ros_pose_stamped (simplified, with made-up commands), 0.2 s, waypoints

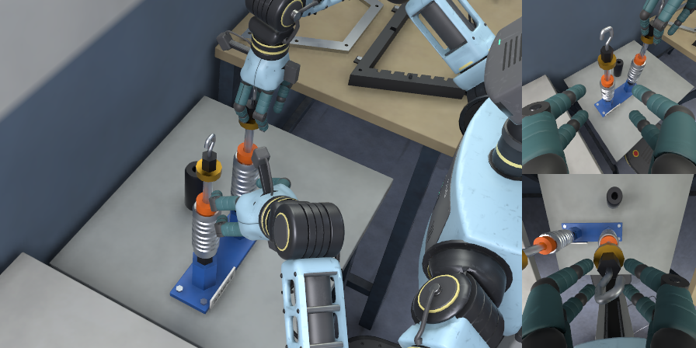R 449 -51 1058, 1 -1 -100, -15 -99 1, 35, tips 18 -26 131, 19 25 131, -19 25 131, -19 -25 131. L 400 169 1085, 53 -55 -64, -72 -69 0, 54, tips 19 35 131, 19 -35 131, -19 -35 131, -19 35 131. Base. Camera 212 811 1897, 17 -65 -74, -94 -34 8
right_pose: {position: {x: 0.4487, y: -0.0512, z: 1.0576}, orientation: {x: 0.997, y: -0.075, z: 0.006, w: 0.003}}
right_gripper: {position: 0.0351}
right_thumb: {thumb_x: 0.0184, thumb_y: -0.0259, thumb_z: 0.1310}
right_index: {index_x: 0.0186, index_y: 0.0255, index_z: 0.1306}
right_middle: {middle_x: -0.0186, middle_y: 0.0253, middle_z: 0.1309}
right_ring: {ring_x: -0.0186, ring_y: -0.0252, ring_z: 0.1313}
left_pose: {position: {x: 0.3996, y: 0.1690, z: 1.0853}, orientation: {x: 0.833, y: -0.355, z: 0.390, w: 0.165}}
left_gripper: {position: 0.0536}
left_thumb: {thumb_x: 0.0186, thumb_y: 0.0347, thumb_z: 0.1310}
left_index: {index_x: 0.0186, index_y: -0.0351, index_z: 0.1308}
left_middle: {middle_x: -0.0186, middle_y: -0.0350, middle_z: 0.1308}
left_ring: {ring_x: -0.0186, ring_y: 0.0346, ring_z: 0.1311}
base: {forward: 0.0000, left: 0.0000, turn_left: 0.000}

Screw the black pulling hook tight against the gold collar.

right_pose: {position: {x: 0.4507, y: -0.0618, z: 1.0581}, orientation: {x: 0.976, y: 0.219, z: 0.006, w: 0.002}}
right_gripper: {position: 0.0345}
right_index: {index_x: 0.0186, index_y: 0.0251, index_z: 0.1305}
right_middle: {middle_x: -0.0186, middle_y: 0.0256, middle_z: 0.1310}
right_ring: {ring_x: -0.0186, ring_y: -0.0244, ring_z: 0.1305}
left_pose: {position: {x: 0.3995, y: 0.1689, z: 1.0853}, orientation: {x: 0.833, y: -0.356, z: 0.390, w: 0.165}}
left_gripper: {position: 0.0540}
left_thumb: {thumb_x: 0.0186, thumb_y: 0.0348, thumb_z: 0.1310}
left_index: {index_x: 0.0186, index_y: -0.0354, index_z: 0.1308}
left_middle: {middle_x: -0.0186, middle_y: -0.0349, middle_z: 0.1308}
left_ring: {ring_x: -0.0186, ring_y: 0.0342, ring_z: 0.1310}
